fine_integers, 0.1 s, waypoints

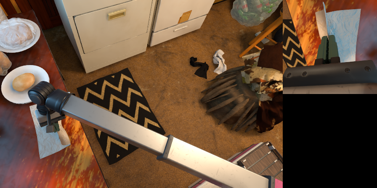R -895 901 864, -17 -42 -89, -98 -2 20, 2. Camera -736 585 1641, 29 34 -90, 87 -48 10
-89539,90050,86384,19585,-18432,2296,196

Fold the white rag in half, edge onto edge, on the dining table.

-93053,90334,85004,20716,-14344,760,25
